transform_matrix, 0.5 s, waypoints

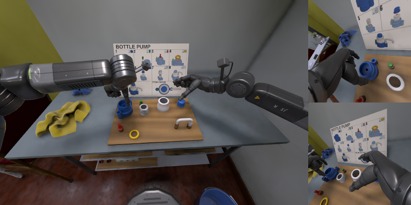R 533 -135 152, 0 82 -57, 100 0 0, 96, tips 15 -12 123, 21 106 124, 4 106 125, -13 107 122, -28 104 102. L 534 128 105, 0 0 -100, -76 -66 0, 52, tips 15 -1 125, 15 -92 126, 6 -43 74, -10 -39 64, -21 -39 59. Base. Head -3 37. Camera 151 -5 463, 70 -4 -71, -5 -100 1
right matrix: -0.001 1.000 -0.003 0.533 0.570 0.003 0.822 -0.135 0.822 -0.001 -0.570 0.152; gripper: 0.096; thumb: 0.015 -0.012 0.123; index: 0.021 0.106 0.124; middle: 0.004 0.106 0.125; ring: -0.013 0.107 0.122; little: -0.028 0.104 0.102
left matrix: 0.656 -0.755 0.001 0.534 -0.755 -0.656 0.000 0.128 0.001 0.000 -1.000 0.105; gripper: 0.052; thumb: 0.015 -0.001 0.125; index: 0.015 -0.092 0.126; middle: 0.006 -0.043 0.074; ring: -0.010 -0.039 0.064; little: -0.021 -0.039 0.059
base: 0.000 0.000 0.000
head: -0.047 0.652

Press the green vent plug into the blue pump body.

right matrix: -0.001 1.000 -0.004 0.533 0.570 0.003 0.822 -0.134 0.822 -0.001 -0.570 0.152
left matrix: 0.561 -0.828 0.004 0.538 -0.828 -0.561 0.000 0.119 0.003 -0.003 -1.000 0.111; gripper: 0.036; thumb: 0.015 -0.012 0.125; index: 0.015 -0.081 0.126; ring: -0.010 -0.040 0.065; little: -0.021 -0.039 0.058
head: -0.049 0.651
